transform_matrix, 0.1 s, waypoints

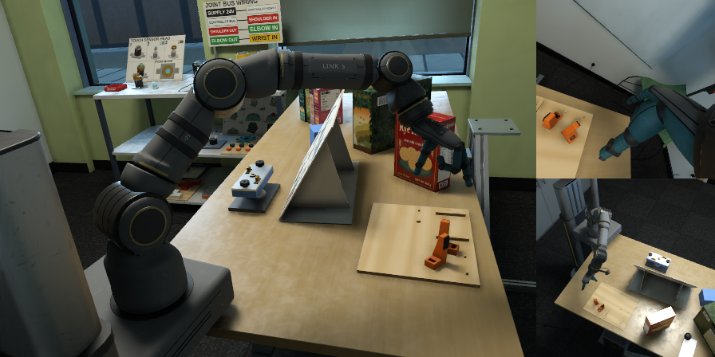R 397 -451 226, 0 0 -100, -29 -96 0, 60, tips 12 -10 103, 13 89 104, 5 37 63. Base. Camera -395 -510 586, 80 43 -41, 44 -89 -9
matrix: 0.957 -0.290 -0.003 0.397 -0.290 -0.957 0.004 -0.451 -0.004 -0.003 -1.000 0.226; gripper: 0.060; thumb: 0.012 -0.010 0.103; index: 0.013 0.089 0.104; middle: 0.005 0.037 0.063
base: 0.000 0.000 0.000

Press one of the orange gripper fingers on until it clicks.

matrix: 0.957 -0.290 -0.003 0.397 -0.290 -0.957 0.003 -0.451 -0.003 -0.003 -1.000 0.226; middle: 0.006 0.036 0.063
base: 0.020 -0.066 0.142
